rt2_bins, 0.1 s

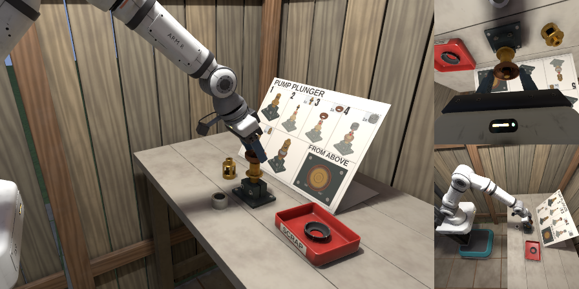R 729 -52 134, 48 -4 -88, 8 100 0, 55. Camera 304 -634 463, 43 81 -39, 88 -47 -1

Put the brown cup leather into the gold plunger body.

0 128 128 128 128 128 128 152
